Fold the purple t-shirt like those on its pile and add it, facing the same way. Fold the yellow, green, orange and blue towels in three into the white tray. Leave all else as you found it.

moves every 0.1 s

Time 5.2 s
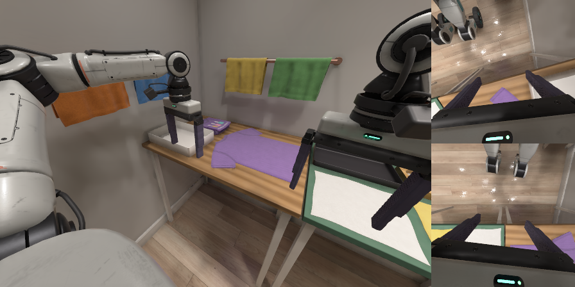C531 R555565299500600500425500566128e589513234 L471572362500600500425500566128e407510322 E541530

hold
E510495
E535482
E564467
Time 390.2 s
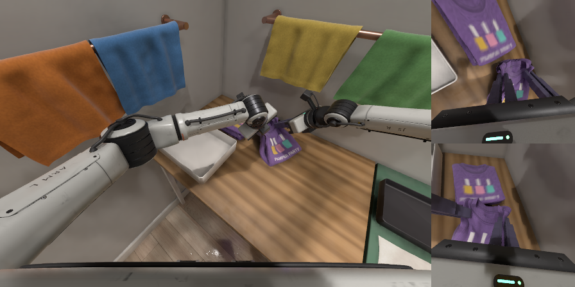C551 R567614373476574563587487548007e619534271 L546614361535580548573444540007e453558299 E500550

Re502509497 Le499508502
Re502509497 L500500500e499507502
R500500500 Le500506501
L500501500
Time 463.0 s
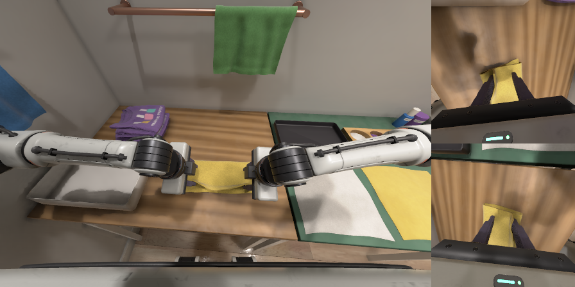C551 R524620309492593535493535406050e604545287 L477620313513593534508465593050e393552289 E500550

R500500500492500501500 L501500500492499501500
R500500499491501501500 L500500499491500501500
R499500498491500501500 L500501498491500501500
R499501495491500501500 L500502495491500501500
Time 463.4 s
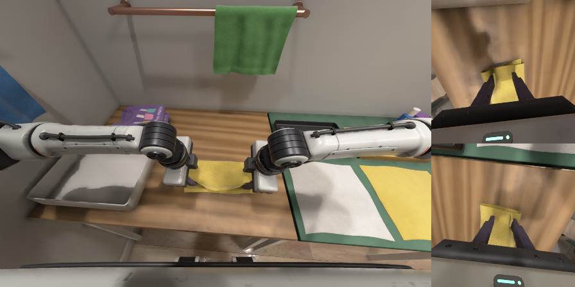C551 R524620308491597522492522403050e604543286 L477620312512597521507479597050e394550290 E500550

R500502493491500500500 L499502492491500501500
R499502490491500500494 L499501490491500500493e501496501
R499502486492500501500 L499501486492500500500
R499501483494500501489 L499501483494500501488
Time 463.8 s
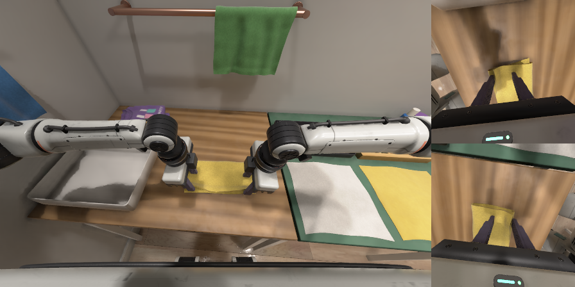C551 R523621303490599510492509401048e604543286 L476621307511599508508491599044e395550291 E500550

R499500482495500500500 L499501482495500501500
R498500482495500500497 L499500482495500500497
R498500482496500500500 L498500482496500500500
R499500484497500500500 L498500484497500500500
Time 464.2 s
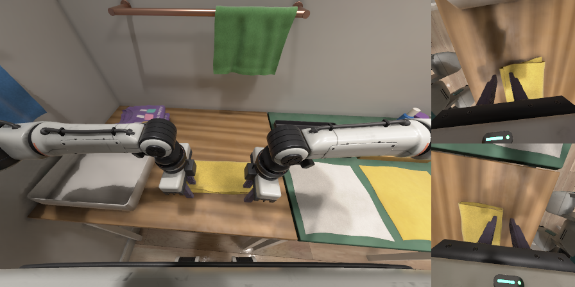C551 R523621295490599503492502400036e604544286 L476621299510599502508498600035e394550290 E500550

R500500489497500500500 L499500489497500500500
R500497494 L500497494
R500493496 L500493496
R500489497500500500497 L500489497
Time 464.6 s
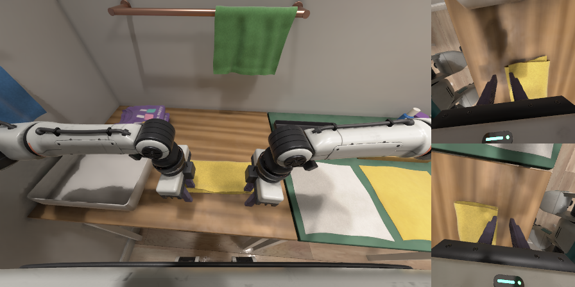C551 R523619292489599501492500400036e604544286 L476619296510599500508500600035e394550290 E500550

R500486498500500500497 L500486498
R500485499e500488501 L500485499
R500484499 L500484499
R500488499 L500487500
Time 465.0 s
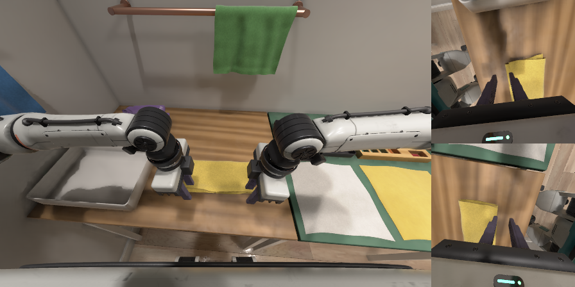C551 R523612292489599502492501400033e605539286 L476612295511599500508499600035e394547291 E500550

R500494500
hold
hold
hold
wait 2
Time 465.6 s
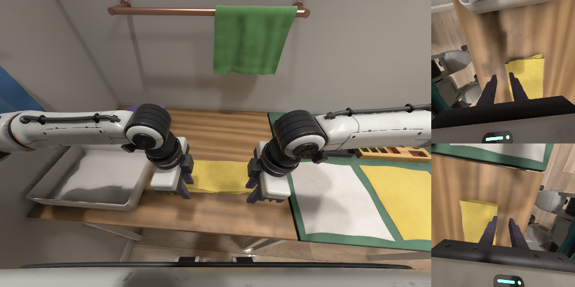C551 R523611292489599501492500400033e605538286 L476611296510599500508500600035e394546291 E500550

R508497506502501500500 L500499503500500501500
R516493512504501499503 L500498505500500501504
R520490515505502498500 L500498506500500501500
R521489516505502498504 L500499507500500501507
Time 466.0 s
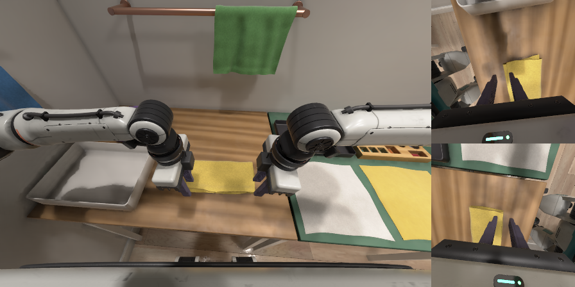C551 R530608297491599507490507401037e609536283 L476611298509600499508500600040e394545292 E500550

R522490517505502498500 L500499508500500501500
R523490518506502498500 L500498508500500501503
R524489519507502498500 L499498509500500502500
R526489519507502498500 L499499509500500502503
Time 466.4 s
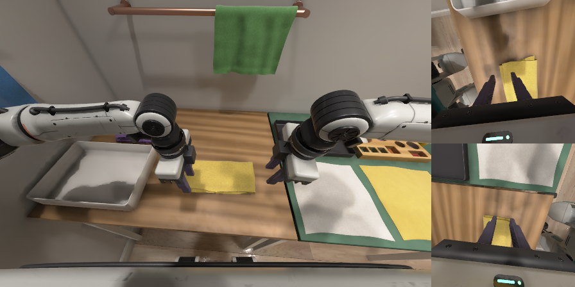C551 R540603305494598517487516402037e616534275 L475610302507600499508500600048e396545293 E500550

R527489521507503497500 L500500508
R527490522507503497503 L500500508501500501500
R527490522507503497500 L500500509
R528490522507503498504 L500500509500500502503
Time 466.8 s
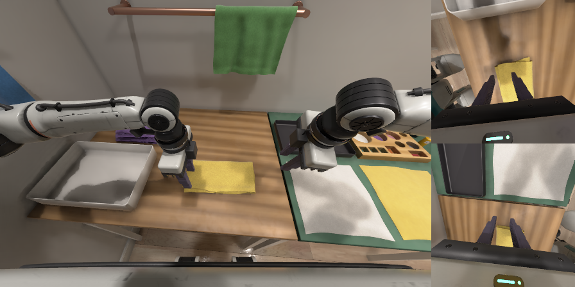C551 R551599313499597526484526405038e622533268 L475610305505600500508500600048e397544293 E500550

R528490523507503497500e510495484 L500500509
R528491523508503497500 L499501508500500501500
R527491523508503497500 L499502508500500501500
R528492523507504497500 L500502508e503496502
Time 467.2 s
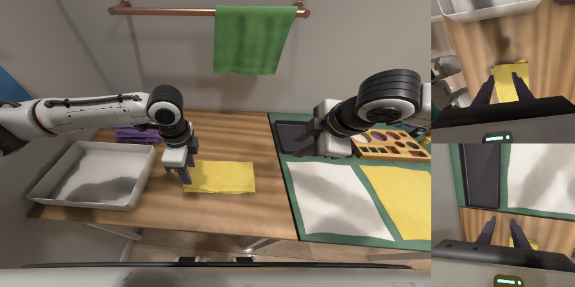C551 R565594325505592538481538410041e626532260 L475611309503600499507500600051e399544295 E500550

R527493522507504497500 L500502508501500501500
R526493521507503497503 L499502507501500502503
R525493521507503497500 L500503507
R524494521507503498500 L500503507
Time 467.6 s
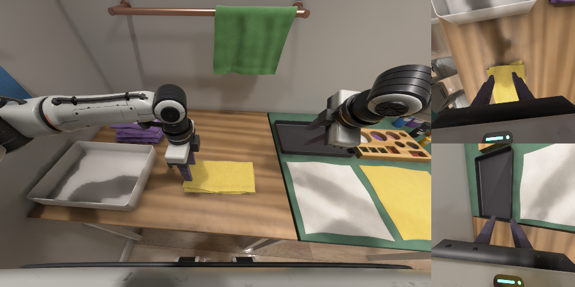C551 R577591334511588547478548415044e628533256 L475612312501600500507500600051e401543295 E500550

R522494519506502498500 L500503506500500501500
R521494518506502498500 L500503506
R520496517506503498500 L500503505
R518497515505502498500 L500503505500500501500
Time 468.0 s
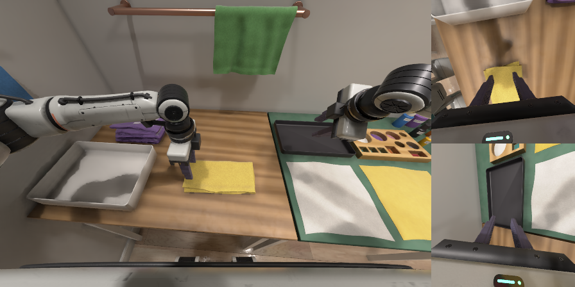C551 R585590342514583553477555420044e629534253 L475613315500600500508500600054e402544296 E500550

R511498509503501498500
hold
hold
hold
hold
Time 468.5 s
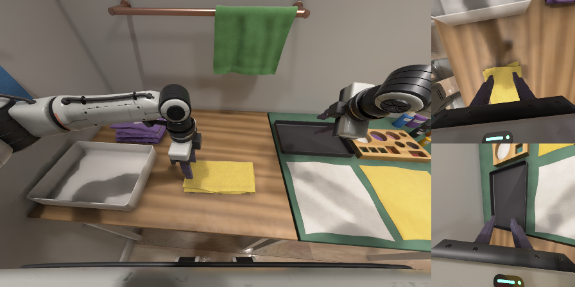C551 R588589344516582555477558422044e629534252 L475613315499600500508500600054e403544296 E500550

hold
B500500501
R498500501 B500500502
L501500501 B500500504
R498500502 L502500501 B500500505
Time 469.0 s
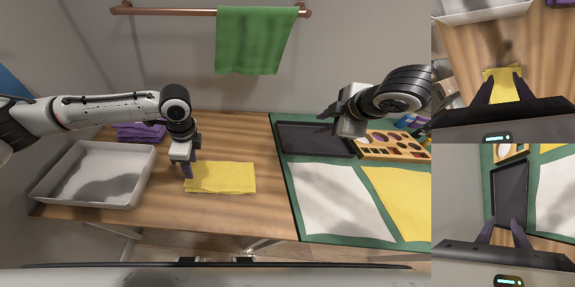C551 R587589344516582555477558422044e629534253 L476613315499600500508500600054e403544297 E500550

R497500502500499500500 L503500500500501500500 B500500507
R497500502 L504500501 B500500508
R497500502 L504500501500502500500 B500500509
R497500502 L505500501 B500500511
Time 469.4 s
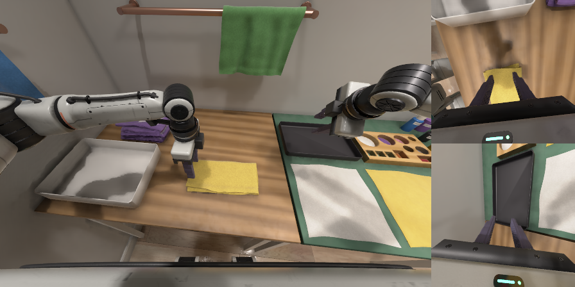C551 R586589345516582555478557421044e629534254 L477613316499600500510500600054e405544298 E500550

R497499502500499500500 L506500501500502500500 B500500512
R497499502 L508500501500502500500 B500500513
R497500502 L509500501500502500500 B500500515
R498500502 L509500502500502500500 B500500516
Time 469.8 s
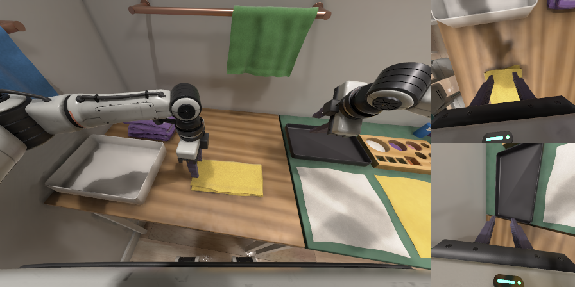C551 R585589346515582555478557421044e628534256 L480613316499600500512500599054e408544298 E500550

R498500501500499500500 L510500502501503499500 B500500517
R498500501 L511500502501503499500 B500500518
R498500501 L512500501500503500500 B500500519
R498500502 L513500501500504500500 B500500519
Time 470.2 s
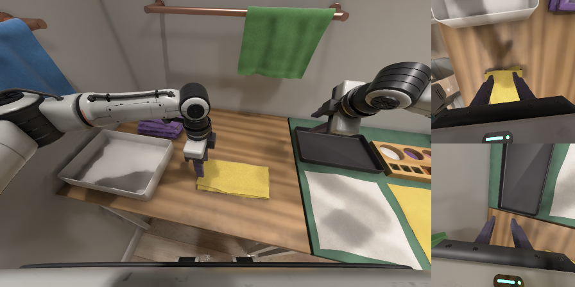C551 R584589346515582556479557421044e628534255 L486613317500600500518500598054e413544301 E500550

R498500501 L513500501500504500500 B500500520
R498500501500499500500 L513500501500504500500 B500500521
R498500501 L514500501500504500500 B500500522
R498500501 L515500501500504500500 B500500523
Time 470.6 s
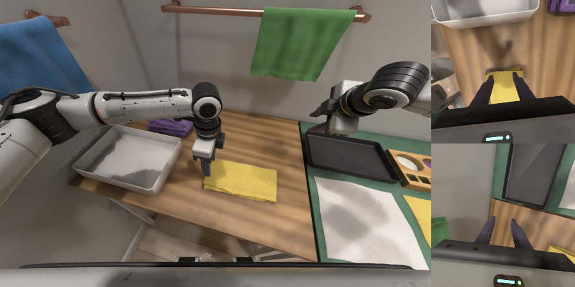C551 R583589347514582556480557421044e628534256 L492613317499600500524500597054e419545302 E500550

R498500501 L516500501500504500500 B500500523
L516500500500504500500 B500500523
L516500500500505500500 B500500523
R499500500 L516500500500505499500 B500500524
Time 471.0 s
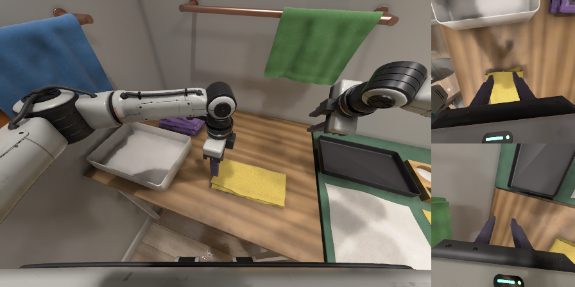C551 R583589347514582556480557421044e627534256 L499613317499600500531501595054e426545304 E500550

R499500501 L517500499501504499500 B500500524
L517500499501504500500 B500500524
L517500499500505500500 B500500524
L517500499500505500500e515496501 B500500524
